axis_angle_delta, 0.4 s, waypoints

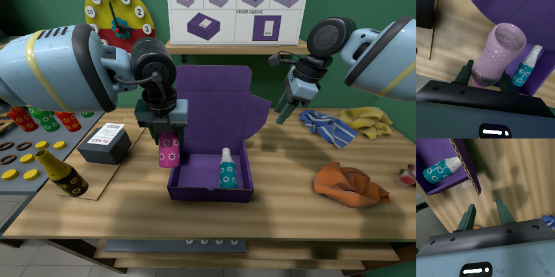R 622 -216 973, 9 18 -98, 98 -21 5, 46. L 538 106 946, 13 5 -99, 6 -100 -4, 53. Base. Head 0 43. Camera 218 0 1250, 73 0 -68, 0 -100 0

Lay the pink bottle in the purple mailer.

right position: 0.0 0.0 0.0
left position: -1.1 -5.6 -0.5; rotation: -0.22 0.84 -0.49 9.4; gripper: 4.7
base: 0.0 0.0 0.0
head: -0.2 0.0
